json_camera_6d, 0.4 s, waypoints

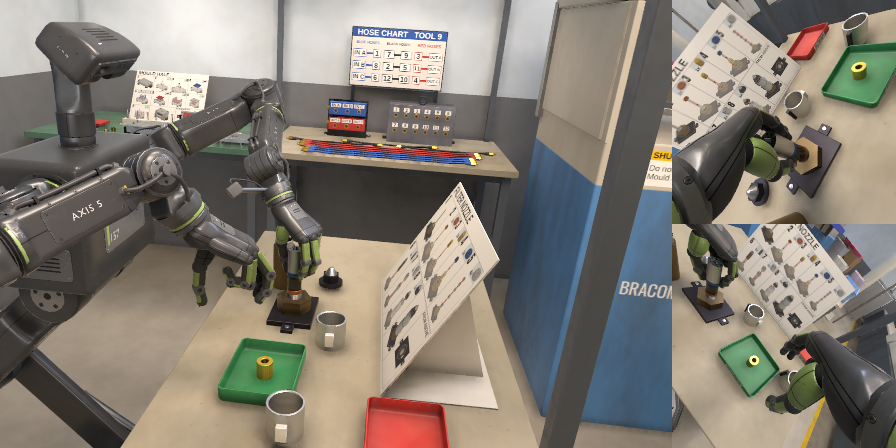R -160 108 818, -6 94 35, 96 -5 29, 69, tips 15 5 124, 24 88 125, 7 89 125, -10 40 66, -21 39 60. L -83 94 1095, -6 94 35, -81 -25 53, 24, tips 15 -27 124, 24 -66 126, 6 -65 125, -10 -40 66, -21 -39 60. Base. Camera 572, 6 -94 -35
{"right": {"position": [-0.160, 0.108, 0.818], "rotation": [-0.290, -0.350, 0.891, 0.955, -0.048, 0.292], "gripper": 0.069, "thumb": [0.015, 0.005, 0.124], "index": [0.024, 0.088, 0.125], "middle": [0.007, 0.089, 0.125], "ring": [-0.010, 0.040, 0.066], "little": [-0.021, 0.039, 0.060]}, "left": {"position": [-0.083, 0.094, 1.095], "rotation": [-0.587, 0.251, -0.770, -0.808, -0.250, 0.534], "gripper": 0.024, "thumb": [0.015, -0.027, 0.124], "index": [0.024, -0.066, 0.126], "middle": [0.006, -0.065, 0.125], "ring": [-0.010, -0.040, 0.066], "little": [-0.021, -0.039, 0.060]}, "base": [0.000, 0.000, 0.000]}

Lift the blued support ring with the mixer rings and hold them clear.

{"right": {"position": [-0.160, 0.108, 0.818], "rotation": [-0.290, -0.350, 0.891, 0.955, -0.049, 0.292], "gripper": 0.069, "thumb": [0.015, 0.005, 0.124], "index": [0.024, 0.089, 0.125], "middle": [0.007, 0.089, 0.125], "ring": [-0.010, 0.040, 0.066], "little": [-0.021, 0.040, 0.059]}, "left": {"position": [-0.082, 0.087, 1.092], "rotation": [-0.586, 0.252, -0.770, -0.808, -0.249, 0.534], "gripper": 0.005, "thumb": [0.018, -0.057, 0.113], "index": [0.022, -0.049, 0.120], "middle": [0.006, -0.050, 0.119], "ring": [-0.010, -0.040, 0.061], "little": [-0.020, -0.039, 0.056]}, "base": [0.000, 0.000, 0.000]}
